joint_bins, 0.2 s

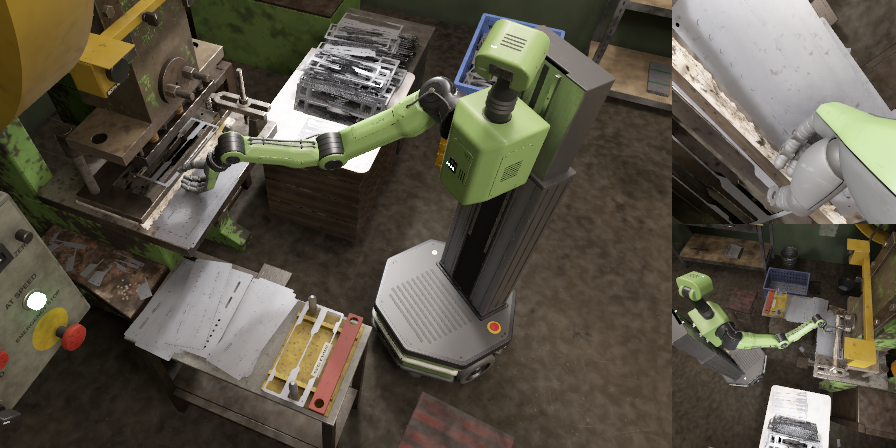R joints 49 23 61 -75 -156, 718 -478 822, 78 -58 -23, -18 14 -97, 19, tips 15 30 124, 21 64 125, 4 64 125, -13 65 121. Torso joints 528. Base. Camera 848 658 1978, -30 -53 -79, -88 48 1

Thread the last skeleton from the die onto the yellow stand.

129 128 125 130 128 42 128 130 128 128 126 128 128 126 128 128 126 128 128 128 128 128
